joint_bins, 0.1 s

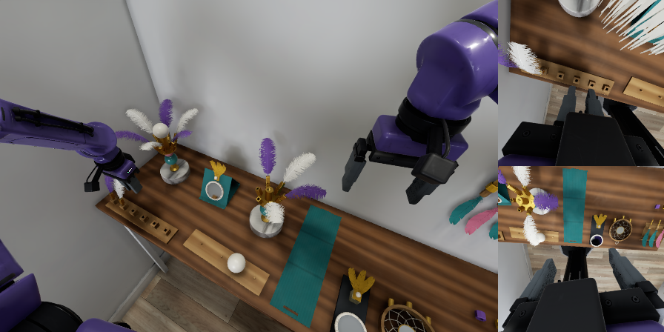R joints 150 39 60 110 100 108 -157, 401 -139 447, 0 0 -100, 0 -100 0, 94. L joints 151 37 -18 101 -17 -43 -10, 458 483 183, 9 -2 -100, -14 -99 1, 20. Torso joints 824. Base. Camera 128 19 740, 66 17 -73, 24 -97 0

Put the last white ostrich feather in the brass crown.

128 128 128 128 128 128 128 255 124 144 128 114 124 127 112 55 128 128 128 128
